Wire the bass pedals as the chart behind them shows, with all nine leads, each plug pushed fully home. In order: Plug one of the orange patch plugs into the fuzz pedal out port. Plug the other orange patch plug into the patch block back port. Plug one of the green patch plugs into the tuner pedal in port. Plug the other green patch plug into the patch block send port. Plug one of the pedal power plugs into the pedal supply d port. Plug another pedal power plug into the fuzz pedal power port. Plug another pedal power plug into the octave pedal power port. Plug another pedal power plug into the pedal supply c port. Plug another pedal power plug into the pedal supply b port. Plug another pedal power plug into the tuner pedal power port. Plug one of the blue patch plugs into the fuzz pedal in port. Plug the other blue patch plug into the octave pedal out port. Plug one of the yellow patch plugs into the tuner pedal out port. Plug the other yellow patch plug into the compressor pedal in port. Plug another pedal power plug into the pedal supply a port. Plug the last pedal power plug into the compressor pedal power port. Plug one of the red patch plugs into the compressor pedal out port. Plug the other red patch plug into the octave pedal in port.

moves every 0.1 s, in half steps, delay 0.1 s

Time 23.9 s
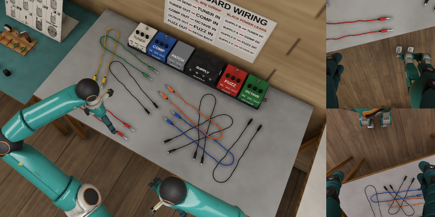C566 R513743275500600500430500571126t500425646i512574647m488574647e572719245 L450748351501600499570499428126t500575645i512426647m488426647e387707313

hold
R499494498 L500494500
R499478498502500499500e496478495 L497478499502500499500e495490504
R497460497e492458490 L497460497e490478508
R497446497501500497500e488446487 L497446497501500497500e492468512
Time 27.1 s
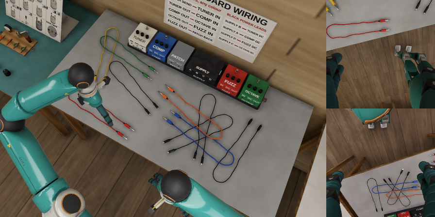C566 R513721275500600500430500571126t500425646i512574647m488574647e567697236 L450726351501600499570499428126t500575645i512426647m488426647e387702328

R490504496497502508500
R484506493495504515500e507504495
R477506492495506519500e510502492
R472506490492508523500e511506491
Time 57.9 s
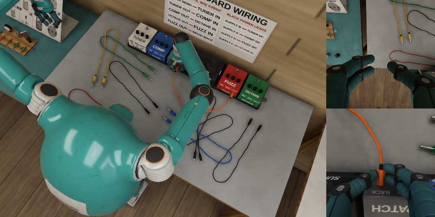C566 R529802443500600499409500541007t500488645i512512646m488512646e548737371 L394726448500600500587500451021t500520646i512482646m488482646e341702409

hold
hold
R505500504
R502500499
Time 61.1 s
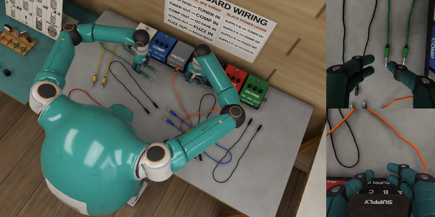C566 R549788417500600500409500541021t500480645i512519647m488519647e573728346 L487792436500600500565500576022t500520646i512481646m488481646e412737441

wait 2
Rt500499500
Rt500492503i500508502m500508502
Rt500478506i500526505m500525505
Rt500456503i500541503m500541503
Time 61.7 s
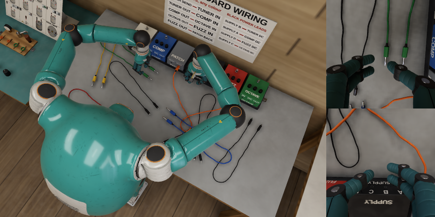C566 R549788417500600500409500541024t500479646i512520647m488520647e573728346 L487792436500600500565500576022t500520646i512481646m488481646e412737441

Rt500456498i500542498m500542498
Rt500465494i500532495m500532495
Rt500483495i500519495m500519495
hold
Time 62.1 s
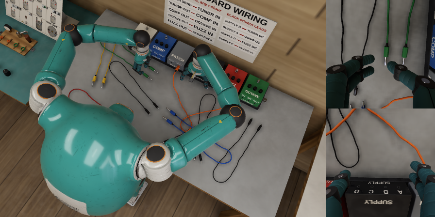C566 R549788417500600500409500541115t500432648i512565649m488565649e573728346 L487792436500600500565500576022t500520646i512481646m488481646e412737441

Rm500504499
Ri500501500
L501502502
L503516505
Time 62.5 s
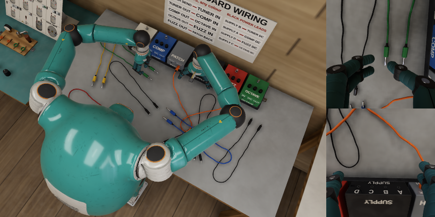C566 R549788417500600500409500541126t500425645i512574646m488574646e573728346 L487792436500600500565500576022t500520646i512481646m488481646e412737441

L504534511
L504554519500498500500
L506568522
L504570516
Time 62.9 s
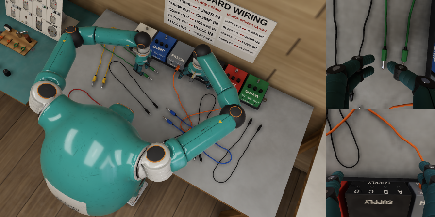C566 R549788417500600500409500541126t500425645i512574647m488574646e573728346 L488799438500600500564500577022t500520646i512481646m488481646e413740441

L501562506
L501542502
L500526500
L500512500
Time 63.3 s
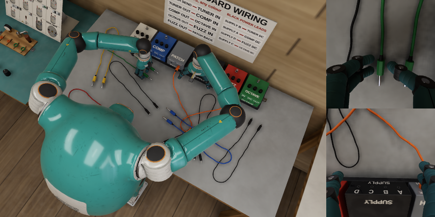C566 R549788417500600500409500541126t500425645i512574647m488574646e573728346 L489812440500600500564500577022t500520646i512481646m488481646e414747439

hold
hold
Rt500509500i500492500m500491500 Lt500495500i500504500m500504500
Rt500513500i500488500m500488500
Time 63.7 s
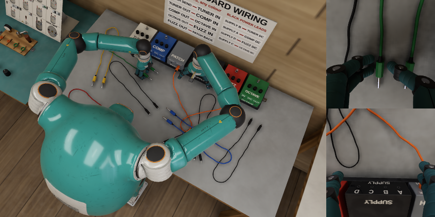C566 R549788417500600500409500541126t500425645i512574647m488574646e573728346 L489813440501600500564499577021t500520645i512481646m488481646e414747439

Rt500512500i500489500m500488500
Rt500509500i500490500m500489500 Lt500495500i500504500m500504500
Rt500506500i500490500m500489500 Lt500495500i500504500m500504500
Rt500506500i500490500m500489500 Lt500495500
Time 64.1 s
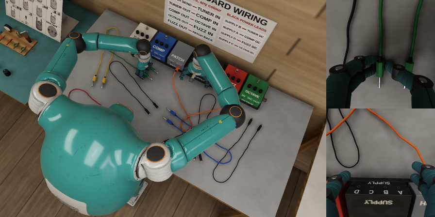C566 R549788417500600500409500541104t500439646i512561647m488560647e573728346 L489813441501600501564499577014t500516646i512485646m488485646e414747439

Rt500506500i500490500m500489500 Lt500499499i500504500m500501500
Rt500506500i500490499m500489497 Lt500495498i500502499m500502499
Rt500507499i500489495m500489492 Lt500488495i500507497m500508497
Rt500508500i500489491m500488487 L496502497t500481491i500512494m500513494
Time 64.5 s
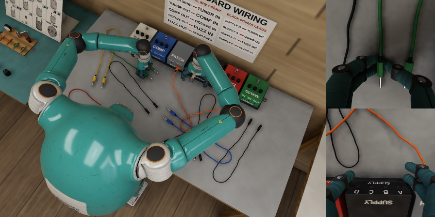C566 R549788417500600500409500541084t500446646i512548647m488546646e573728346 L489813440501600501564499577011t500515646i512488647m488487646e414747439

Rt500509498i500487485m500488487 L497486499t500480490i500514494m500515494
Rt500509494i500489488m500489491 L499464498m500514494
Rt500509491i500490493m500489496 L500436500500498500500t500487494i500509496m500510496
Rt500510488i500490498m500491499 L495420503500490500500t500488495
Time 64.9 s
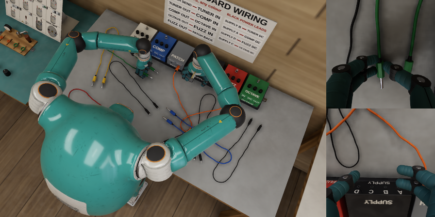C566 R549788417500600500409500541057t500457644i512532633m488531632e573728346 L489809440500600500564500577006t500512644i512489646m488488646e413746440

Rt500511489i500488499 L475428516498462501500
Rt500509493i500494500m500495500 L453450531498430501500
Rt500507497i500494500m500495500 L437476540500410500500t500486494i500510496
Rt500505500i500497500 L432492543500404500500
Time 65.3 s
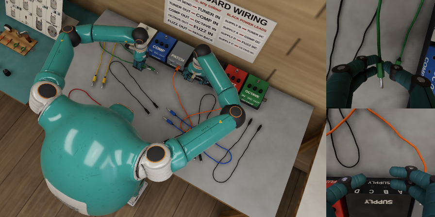C566 R549788417500600500409500541034t500470630i512521631m488522631e573728346 L484795444500600500540500591007t500512645i512489646m488488646e408739441

Rt500505500 L433500544500402500500t500484493i500511495m500512495
Rt500507500 L435502543500400500500t500483492i500513495m500514495
L434502542500400500500t500482491i500514494m500514494
Rt500505500 L435502543500404500500
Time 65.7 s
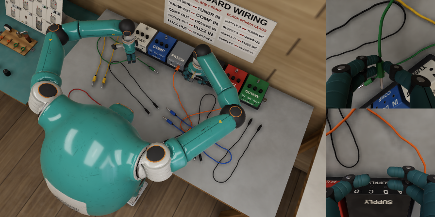C566 R549788417500600500409500541024t500476630i512518631m488518631e573728346 L469794453500600500469500595006t500512645i512489646m488488646e395738442

Rt500501499i500498499m500498499 L450512549500416500500m500515494
Rt500502500i500500499m500499500 L467522551500432500500t500484493i500512495m500513495
L489528541500460500500t500486494i500510496m500511496
Rt500501500i500501500m500501500 L505526529500486500500t500488494i500509496m500510496
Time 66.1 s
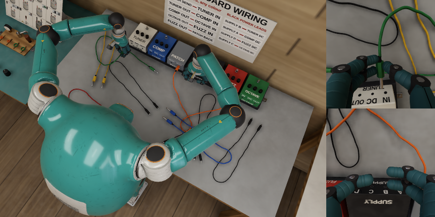C566 R549788417500600500409500541019t500480629i512517630m488517630e573728346 L458797463501600499419501559006t500512644i512489646m488487646e387739440

L508518514i500510496
hold
L500500500
hold
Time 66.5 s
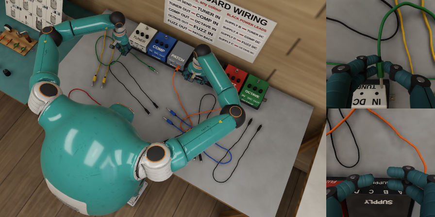C566 R549788417500600500409500541019t500481629i512518630m488518631e573728346 L459800467501600499416501554007t500512644i512488646m488487646e389741440

L501500502
L510506506501504502500
L520510512501508502500
L521510518500508500500
L518504520500506500500
